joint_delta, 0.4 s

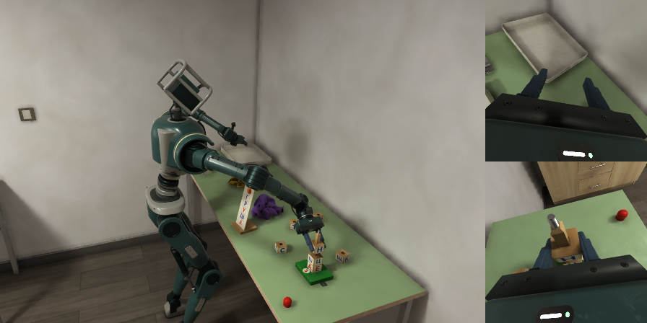R joints 88 61 -126 80 -134 81 129, 448 -607 138, -2 -80 -59, -100 2 1, 44. L joints 101 66 -125 112 -154 74 109, 524 435 226, 62 53 -57, 66 -76 1, 70. Torso joints 421. Base. Camera -297 -1579 1013, 35 85 -39, 93 -38 2

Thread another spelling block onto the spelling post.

R464480501475497476520526 B500500500
